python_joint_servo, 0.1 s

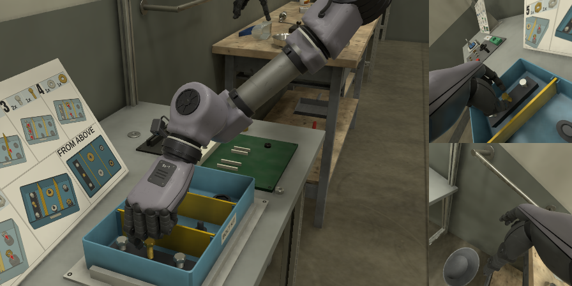R joints -13 0 127 0 -77 0, 390 -270 242, 0 0 -100, 100 0 0, 96, tips 15 -12 123, 26 105 124, 5 106 125, -16 106 122, -40 102 103. L joints -19 42 58 -1 -35 93, 226 731 62, 2 4 -100, -22 -97 -4, 12, tips 15 -28 124, 22 -65 126, 5 -43 70, -11 -40 62, -27 -38 56. Torso joints 726. Base. Camera -91 1225 513, 35 -83 -44, -92 -38 0
right.servo_j([-0.228, -0.004, 2.222, -0.006, -1.346, 0.001])
right.gripper.move(0.096)
right.move_thumb(0.015, -0.012, 0.123)
right.move_index(0.026, 0.105, 0.124)
right.move_middle(0.005, 0.106, 0.125)
right.move_ring(-0.016, 0.106, 0.122)
right.move_little(-0.040, 0.102, 0.103)
left.servo_j([-0.328, 0.728, 1.006, -0.009, -0.607, 1.627])
left.gripper.move(0.012)
left.move_thumb(0.015, -0.028, 0.124)
left.move_index(0.022, -0.065, 0.126)
left.move_middle(0.005, -0.043, 0.070)
left.move_ring(-0.011, -0.040, 0.062)
left.move_little(-0.027, -0.038, 0.056)
torso.move(0.726)
base.move(0.000, 0.000, 0.000)

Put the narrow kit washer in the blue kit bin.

right.servo_j([-0.228, -0.005, 2.222, -0.006, -1.346, 0.000])
left.servo_j([-0.415, 0.790, 1.130, 0.044, -0.668, 1.665])
left.move_index(0.022, -0.066, 0.125)
left.move_middle(0.005, -0.044, 0.073)
left.move_ring(-0.011, -0.040, 0.066)
left.move_little(-0.027, -0.037, 0.059)
